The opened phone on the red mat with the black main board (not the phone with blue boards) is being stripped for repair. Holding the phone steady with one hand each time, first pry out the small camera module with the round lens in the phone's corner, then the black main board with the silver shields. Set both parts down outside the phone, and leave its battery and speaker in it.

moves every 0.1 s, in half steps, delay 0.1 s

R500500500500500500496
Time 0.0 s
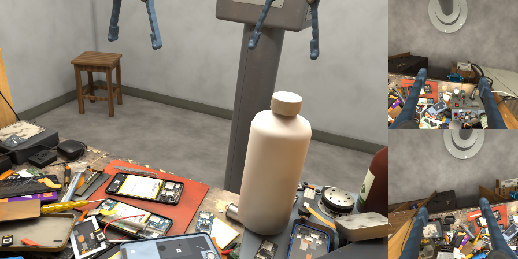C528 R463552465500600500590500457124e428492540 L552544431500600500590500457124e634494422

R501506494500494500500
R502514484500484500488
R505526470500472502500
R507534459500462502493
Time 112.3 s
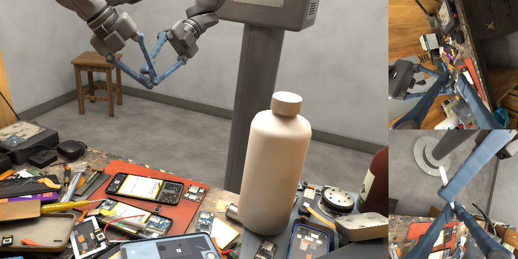C528 R479569437558580516580441506000e454520510 L475568446449550430558580515020e543464463

R500500498 L538468541500500500540
R501506494496494504500 L549470528500500500540
R502512486491486507500 L561472515500500500540
R503522478485474510500 L572476500500500498540
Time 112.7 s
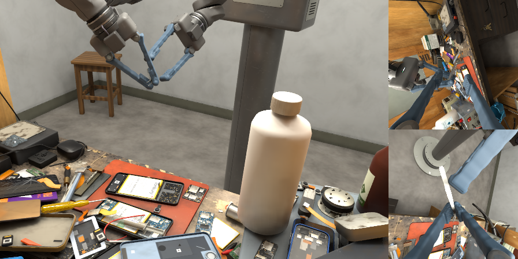C528 R479570437557580516580441508000e455520509 L481563452449550430558580515066e544458465

R503528472480468514500 L576480491500500498540
R504532468476462515500 L572484488500500500525
R504534466476462517500 L562486487
R504536464476460515500 L541490493e514480502
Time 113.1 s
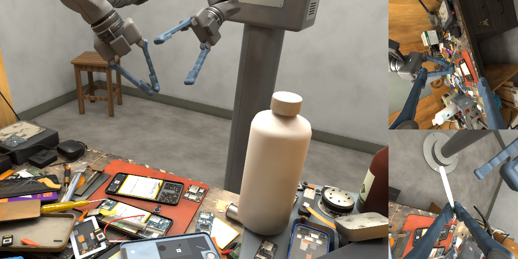C528 R480574433549586516581448528000e461520504 L493560451449550430558580515124e549453463

R504536464476460517500 L523494495
R504536466474460517500
R504534464474460517500
R504534464474460515500
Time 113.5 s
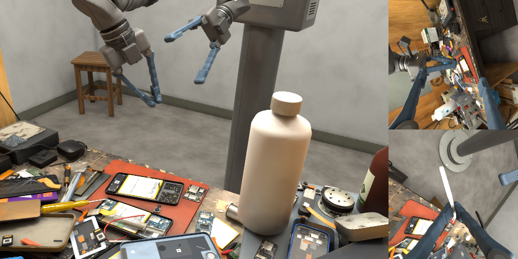C528 R481580427538591514576460551000e466521501 L497559450449550430558580515124e550452464

R504534462476462515500
R504534464476462517500
R504534464474462517500
R504534464474460517500
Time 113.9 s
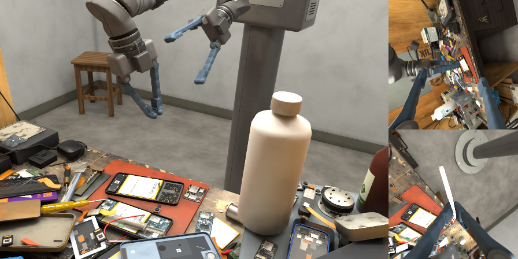C528 R482585422528595509566474570000e470523499 L497559450449550430558580515124e550452464

R504534462474460515500
R504534462476460515500
R504534462476460517500
R504534464474460517500
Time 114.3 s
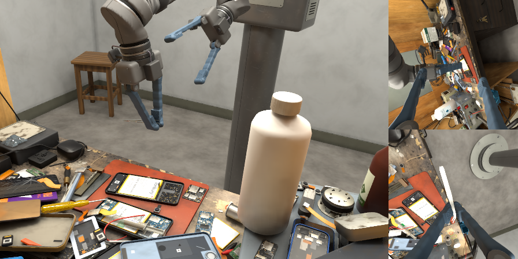C528 R482590416520598501550489586000e472525499 L497559450449550430558580515124e550452464

R504534466474462517500
R501532470476464513500
R501530476480470512500
R501532476487480509500
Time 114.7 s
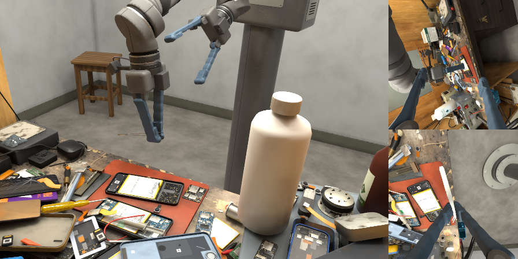C528 R483595411512599491532505595000e472529500 L496559450449550430558580515124e550452464

R503538478491488505500
R503546478
R500550482
R500548484
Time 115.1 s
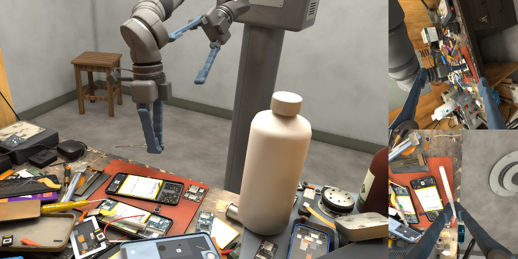C528 R483601407510599487525510596000e477530498 L497559450449550430558580515124e550452464

R500500500500500500500
hold
hold
hold
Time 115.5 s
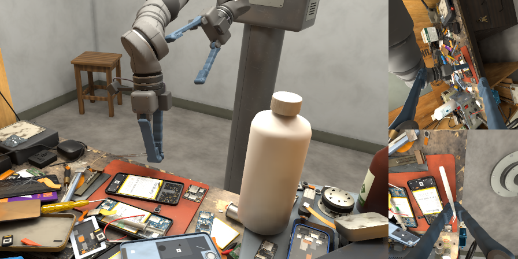C528 R483603407510599487524510596000e477531499 L496559451449550430558580515124e550452464

hold
L502502498
L515514494504494496500
R500502498 L530530487511488495500
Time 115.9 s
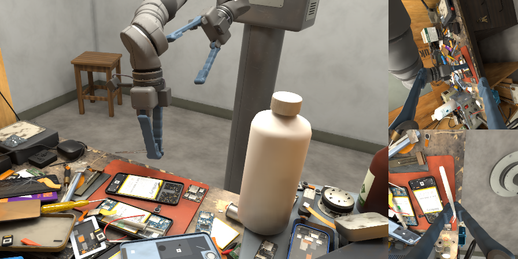C528 R483603407510599487524510596000e477531498 L497559450449550430558580515124e550452463

R500512496 L549550480519480490500
R499524492 L564566473523474489500
R499534490 L572574468528470487500
R497536490500502502500 L574574468528470487500
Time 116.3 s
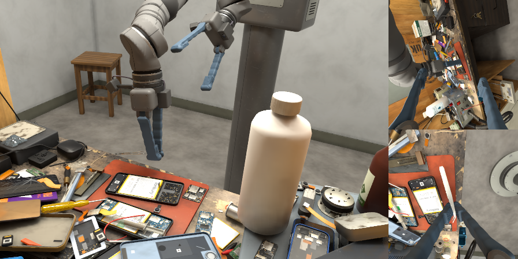C528 R483605406511599487524510596000e480530497 L504566447459559431559575529124e553457455

R499530492 L564564473524474487500
R498522496 L549548480517480490500
R500516498 L530530487511488493500
R498514500500500500500
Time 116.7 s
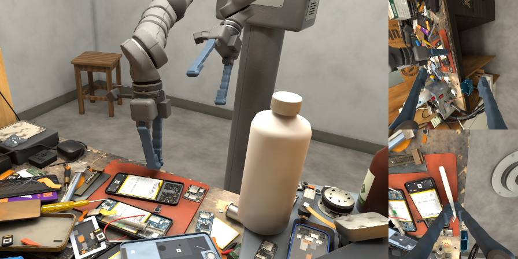C528 R483609405510599487525510596000e485529495 L514576443472569434558567545124e558462447

R500510500
hold
hold
L500500500
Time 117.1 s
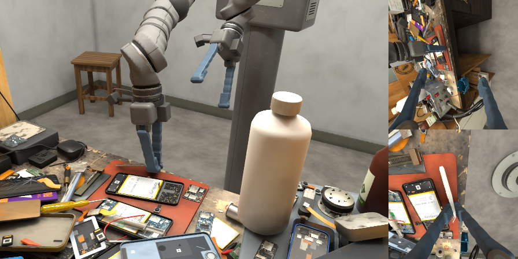C528 R483611405510599487525510596000e486529495 L515577443474571434558566548124e559462447

hold
hold
R500502500
R500502500500500500510
R500502500500500500509
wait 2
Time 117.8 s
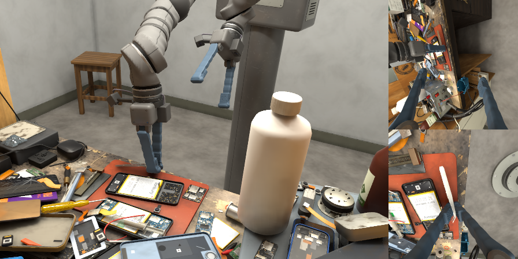C528 R483611405510599487525510596010e486529495 L515577443473571434558566548124e559462447

hold
hold
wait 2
R502482502
R502464504
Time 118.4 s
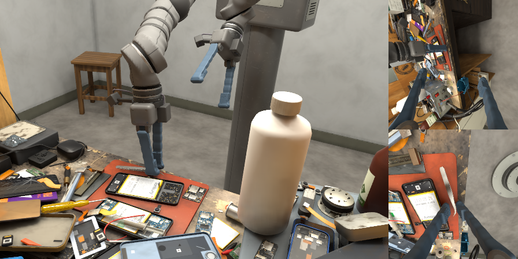C528 R483611405510599487525510596015e486529495 L515577443473571434558566547124e559462447

R499448508
R496442516500500500519
R488440535
R475442556500500500540e400518559
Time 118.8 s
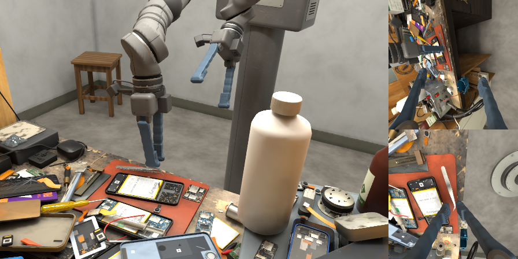C528 R483603406510599487525510596015e477531499 L515577443473571434558566547124e559462447

R462446584502500500540
R452448603502500498540
R446450617502500498533
R444448620502500498540
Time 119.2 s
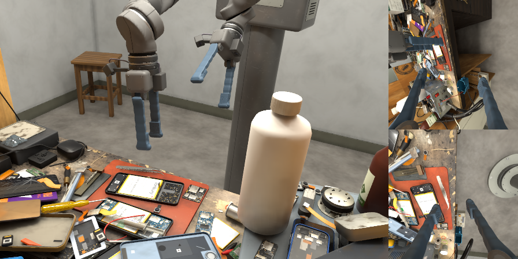C528 R477595419509599487525511596074e458535512 L515577443473571434558566547124e559462447

R444448620502500498529
R446450617502498498517
R452458599
R463468578
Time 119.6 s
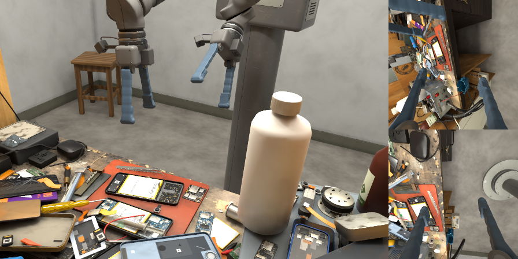C528 R468586437509599486525511596124e443534528 L515577443473571434558566547124e559462447

R476480548
hold
hold
hold
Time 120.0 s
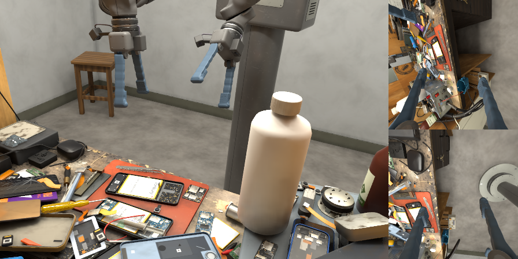C528 R464583444510599487525510596124e439533533 L515577443473571434558566547124e559462447

hold
hold
hold
hold
